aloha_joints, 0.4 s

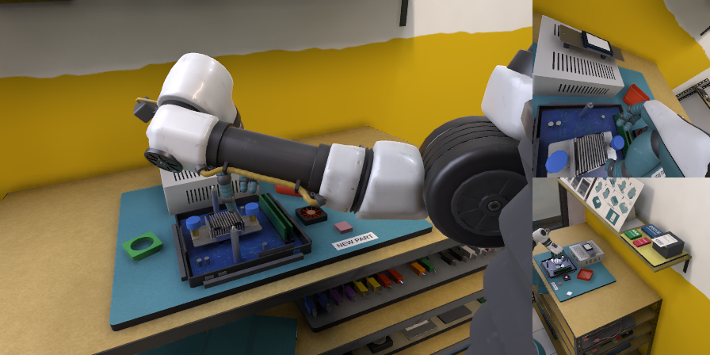R joints 16 1 86 -37 -102 86, 432 -347 93, -1 0 -100, -8 -100 1, 53, tips 15 12 124, 24 80 125, 6 81 125, -10 40 66, -22 39 59. Torso joints 455. Base. Camera 234 118 356, 28 -86 -42, -96 -27 -7
[0.283, 0.023, 1.498, -0.647, -1.789, 1.502, 0.55, 0.015, 0.012, 0.124, 0.024, 0.080, 0.125, 0.006, 0.081, 0.125, -0.010, 0.040, 0.066, -0.022, 0.039, 0.059, 0.455, 0.000, 0.000, 0.000]

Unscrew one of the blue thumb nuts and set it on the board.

[0.535, -0.049, 1.133, -0.666, -1.896, 1.856, 0.55, 0.015, 0.013, 0.124, 0.024, 0.080, 0.125, 0.006, 0.081, 0.125, -0.010, 0.040, 0.065, -0.022, 0.039, 0.059, 0.455, 0.000, 0.000, 0.000]
